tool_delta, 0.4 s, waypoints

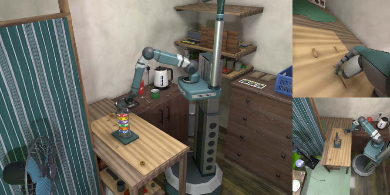R -272 1084 1750, -8 98 -20, -96 -2 29, 6, tips 15 32 124, 16 63 125, 7 44 66. Base. Camera 1116, -2 46 89, 100 5 0

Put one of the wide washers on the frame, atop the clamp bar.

R535495441501500496494t501511497i502488497m500501498 B500500500
